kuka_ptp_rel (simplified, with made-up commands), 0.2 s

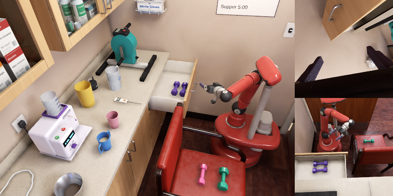R joints 14 -12 69 98 -63 106 -68, 334 160 921, 57 -79 -24, 82 52 23, 110. Torso joints 152. Camera 292 1526 1969, 27 -70 -66, -95 -31 -7

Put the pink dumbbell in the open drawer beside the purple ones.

PTP_REL {A1 -6.63, A2 1.82, A3 -5.59, A4 -1.12, A5 3.90, A6 -3.20, A7 2.62}
SET_torso({t1 1.1})
